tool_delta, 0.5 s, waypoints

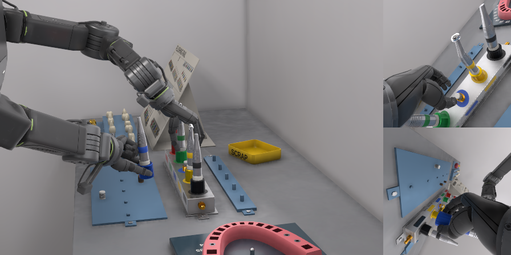R -113 407 1250, 80 51 31, -36 0 93, 25, tips 13 20 104, 19 58 106, 5 58 105, -9 36 47, -18 35 42. L -28 419 1455, 0 100 1, -100 0 6, 26, tips 13 -20 105, 18 -59 106, 3 -59 106, -11 -59 102, -23 -61 92. Base. Camera 514, -1 25 97, 100 3 0

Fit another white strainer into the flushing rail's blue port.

R485585537525502516486t500522493i499488497m500489496r500500500l500500500 L499500389500500500524t500513500i500488500m500488500r500489500l500488500 B500500500
